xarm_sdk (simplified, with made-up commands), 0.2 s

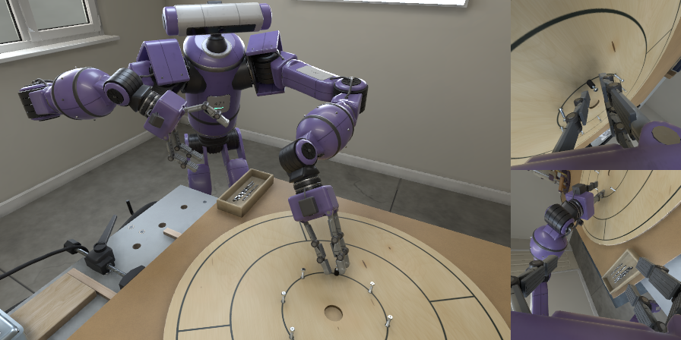R 533 -92 246, 29 76 -58, -20 -54 -82, 128. L 832 111 79, 68 11 -72, 37 79 48, 25. Camera 1270 -190 625, -82 23 -52, 27 96 0
right.set_servo_cartesian([533.3, -92.4, 246.4, -125.2, -0.1, -20.7])
right.set_gripper_position(850)
left.set_servo_cartesian([831.8, 110.7, 79.1, 146.3, 29.9, 136.3])
left.set_gripper_position(168)

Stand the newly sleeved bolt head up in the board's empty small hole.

right.set_servo_cartesian([533.2, -92.7, 246.4, -125.2, -0.1, -20.7])
left.set_servo_cartesian([830.2, 110.7, 93.9, 146.3, 29.9, 136.3])
left.set_gripper_position(434)
